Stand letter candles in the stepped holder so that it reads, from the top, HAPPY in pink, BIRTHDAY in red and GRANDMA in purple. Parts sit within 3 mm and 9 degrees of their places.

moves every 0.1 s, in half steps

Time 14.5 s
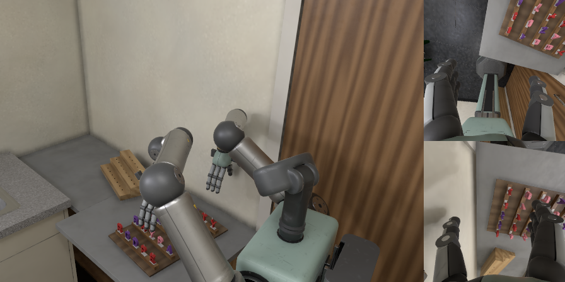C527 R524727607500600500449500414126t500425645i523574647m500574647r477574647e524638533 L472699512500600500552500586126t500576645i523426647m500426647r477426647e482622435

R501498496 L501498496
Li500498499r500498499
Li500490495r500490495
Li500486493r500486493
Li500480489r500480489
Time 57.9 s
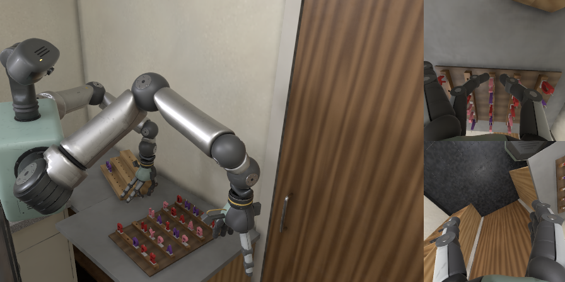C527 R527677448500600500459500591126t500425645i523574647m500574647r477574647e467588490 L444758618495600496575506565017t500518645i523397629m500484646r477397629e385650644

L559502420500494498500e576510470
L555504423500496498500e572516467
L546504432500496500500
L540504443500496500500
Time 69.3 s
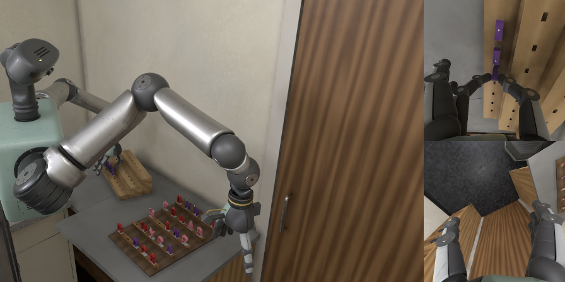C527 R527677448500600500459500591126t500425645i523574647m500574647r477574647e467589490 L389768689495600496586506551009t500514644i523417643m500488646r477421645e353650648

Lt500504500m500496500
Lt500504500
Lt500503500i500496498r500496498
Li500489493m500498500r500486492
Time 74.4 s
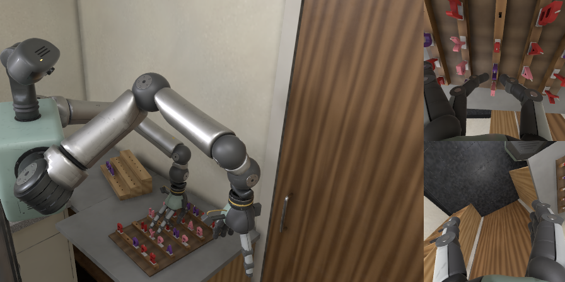C527 R527677447500600500459500591126t500425645i523574647m500574647r477574647e467588490 L479761577496600495572506569017t500518644i523397629m500483646r477398629e425659615

L496514499
L496520499502498500500
L498520498
L498520498500500500500
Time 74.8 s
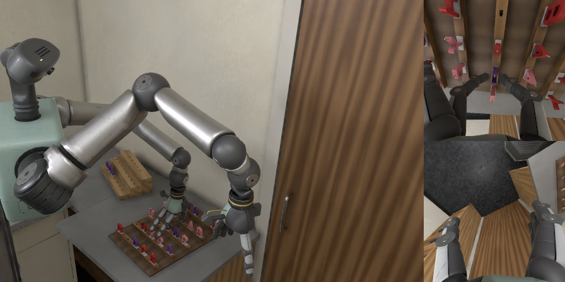C527 R527677447500600500459500591126t500425645i523574647m500574647r477574647e467588490 L479766577496600496571506570017t500518644i523397629m500483646r477398629e425661614

L496518501
L496512501
L498506500
L498502500
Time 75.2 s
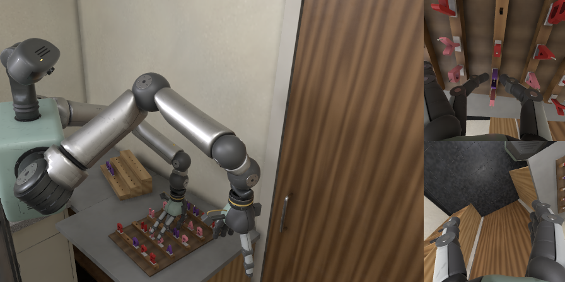C527 R527677447500600500459500591126t500425645i523574647m500574647r477574647e467588490 L479768577496600496572506570017t500518644i523397629m500483646r477398629e425663613

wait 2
Lt500498500m500503500
Lt500496500m500505500
hold
Lt500496500m500505500
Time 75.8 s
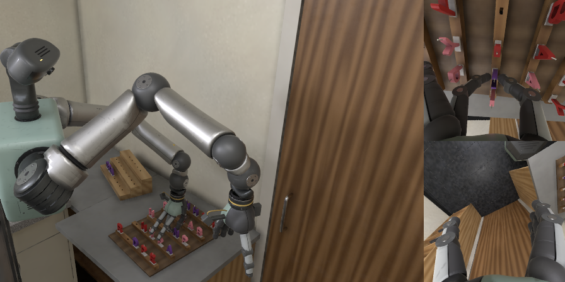C527 R527677447500600500459500591126t500425645i523574647m500574647r477574647e467588490 L479768577496600496572506570010t500515644i523397629m500487646r477398629e425663613

Lt500496500m500505500
Lm500505500
Lt500499500m500502499
Lt500497498i500503503m500508496r500502502
Lt500493497i500506505m500513494r500505504
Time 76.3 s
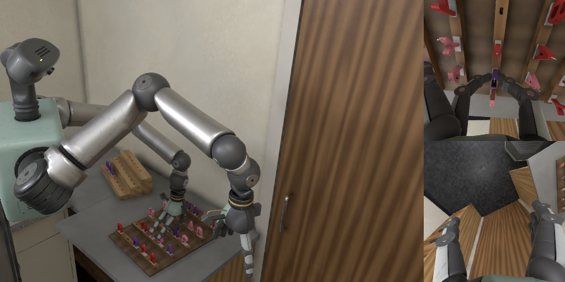C527 R527677447500600500459500591126t500425645i523574647m500574647r477574647e467588490 L479768577496600496572506570007t500514645i523398629m500489647r477398629e425663613

Lt500492496i500506505m500514493r500506505
L496492499t500491496i500506505m500513494r500506505
L496480499i500506505r500506505
L498466502i500506505r500507505
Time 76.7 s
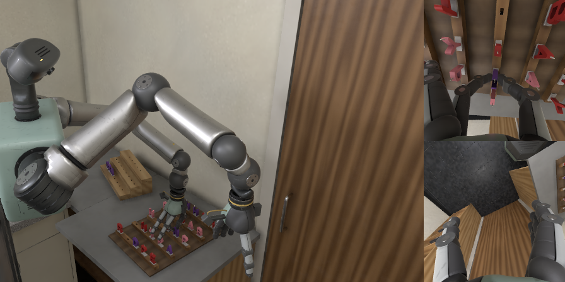C527 R527677447500600500459500591126t500425645i523574647m500574647r477574647e467588490 L478767577496600496572506570005t500513644i523404635m500491646r477404635e425662614

L496452503t500492497i500507505r500507504
L491442507r500507504
L483434519500502500500r500507504e488456528
L469442537i500502501r500507504e479442538
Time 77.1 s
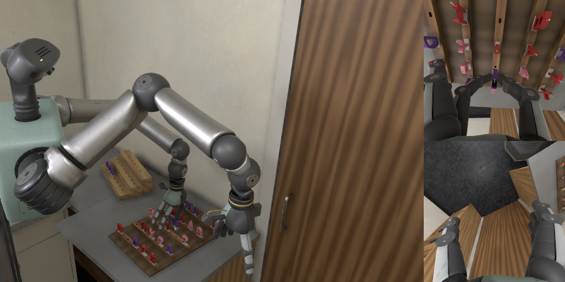C527 R527677447500600500459500591126t500425645i523574647m500574647r477574647e466588490 L477755579496600496572505569005t500513644i523411640m500491646r477413640e423655619

L454456554500504500500e463452548
L442472570i500502501r500506503e442470557
L433490579498504500500i500503502m500512495r500506503e436488556
L430500584498506500500e429494553
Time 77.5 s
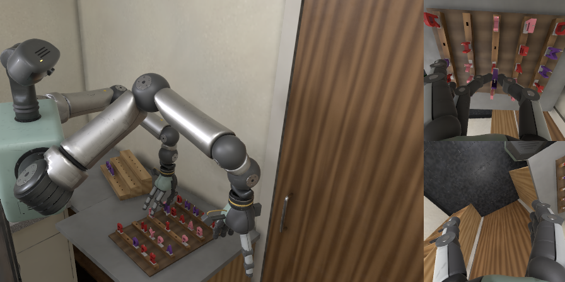C527 R527677447500600500459500591126t500425645i523574647m500574647r477574647e466588490 L465748593496600496574505567005t500513644i523413641m500491646r477420644e411647631

L430504582500506500500e428494547
L430504584500504502500
L430502582500504502500
L431502579500506500500
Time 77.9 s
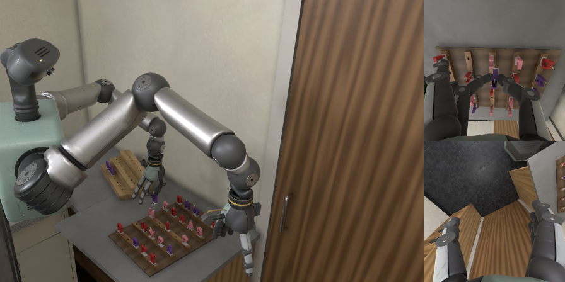C527 R527677448500600500459500591126t500425645i523574647m500574647r477574647e466588490 L450749612496600496576506564005t500513644i523415642m500490646r477422645e393646642

L431504579500506500500
L431504579500504500500
L432502581500504500500
L430502582500506500500e433490514
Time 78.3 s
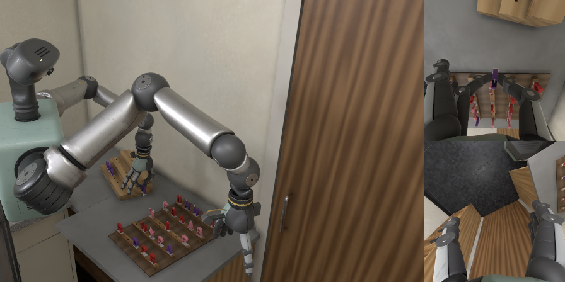C527 R527677448500600500459500591126t500425645i523574647m500574647r477574647e467588490 L436751630496600496579506561005t500513644i523415642m500490646r477422645e375645647

L431502579500506500500e437494510
L432502581500504500500
L431502579500504500500
L431504579500504500500
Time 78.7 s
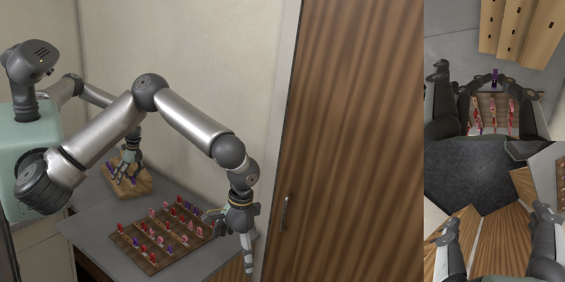C527 R526677448500600500459500591126t500425645i523574647m500574647r477574647e466589490 L421752648496600495581506558005t500513644i523415643m500490646r477422645e359644649

L431504579500506502500
L431504579
L431506579502504500500
L436508573502506500500
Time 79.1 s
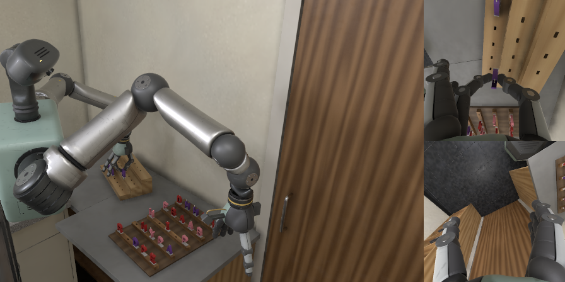C527 R527677448500600500459500591126t500425645i523574647m500574647r477574647e466589490 L406753667496600496583506555005t500513644i523415643m500490646r477422645e349644648

L441510566
L450512556500502500500
L460516545500504500500
L471518533
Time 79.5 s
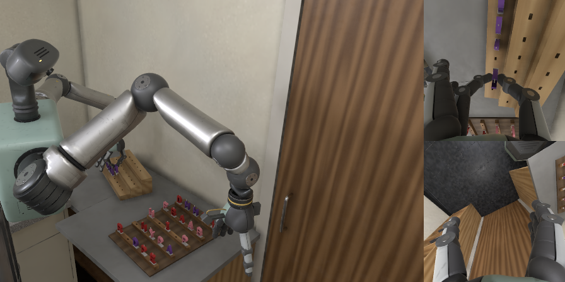C527 R526677448500600500459500591126t500425645i523574647m500574647r477574647e467589490 L395757680495600496585506552005t500513644i523415643m500490646r477422645e346645648

L483520519
L489516508
hold
hold
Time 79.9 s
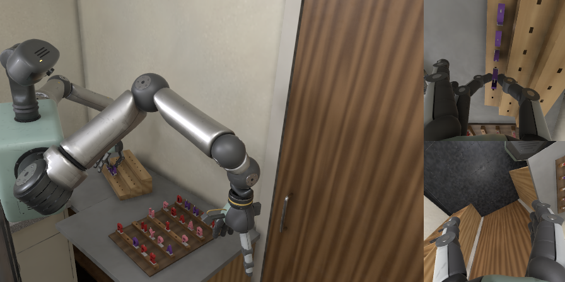C527 R527677448500600500459500591126t500425645i523574647m500574647r477574647e467589490 L393760683495600496585506552005t500513644i523415643m500490646r477422645e347646648

hold
hold
hold
L501496496
hold
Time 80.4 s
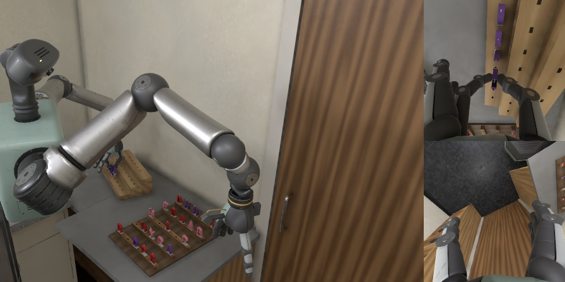C527 R526677448500600500459500591126t500425645i523574647m500574647r477574647e467589490 L393760683495600496585506552005t500513644i523415643m500490646r477422645e347646648

hold
hold
L499498496
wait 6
L497498496e508494501
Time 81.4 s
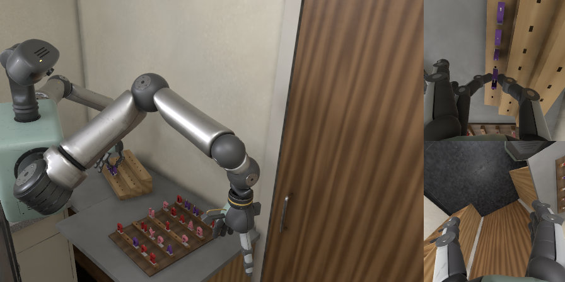C527 R527677448500600500459500591126t500425645i523574647m500574647r477574647e467589490 L393760683495600496585506552005t500513644i523415643m500490646r477422645e347646648

L497502496
L499506496500502498500
L495508495
L495506497500500500500
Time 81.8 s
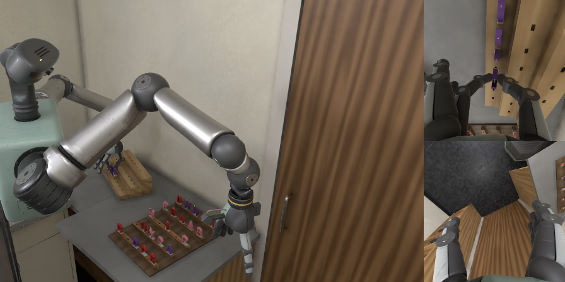C527 R527677448500600500459500591126t500425645i523574647m500574647r477574647e467589490 L393762683496600496586506551005t500513644i523415643m500490646r477422645e348646648

L497506496
L500506498
L500504498
L499504496
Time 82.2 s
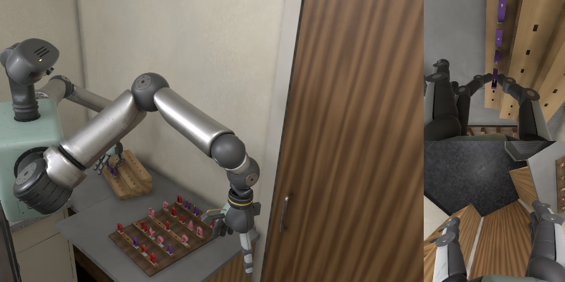C527 R526677448500600500459500591126t500425645i523574647m500574647r477574647e467589490 L393763683496600496586506551005t500513644i523415643m500490646r477422645e349646648

L499504496
L500504498
L498504498
L497506496
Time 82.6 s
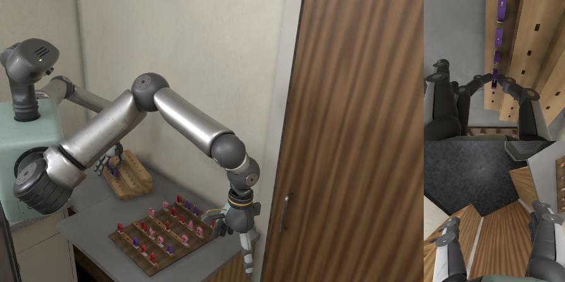C527 R527677448500600500459500591126t500425645i523574647m500574647r477574647e467589490 L392765683496600496586506551005t500513644i523415643m500490646r477422645e350647648

L499506496
L499506496
L498506498
L498504498
